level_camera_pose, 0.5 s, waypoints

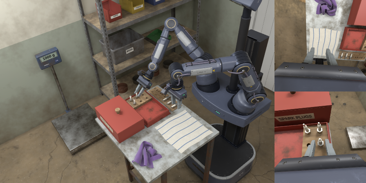R -113 1234 1414, -57 71 -40, -58 0 82, 30. L 120 993 1027, 1 100 0, -57 0 82, 36. Base. Camera 1301, -6 65 76, 100 9 0
R472809603443571460442500582030 L530748507501600500443500582036 B500500500

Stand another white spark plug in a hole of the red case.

R479799605456584468442500582030
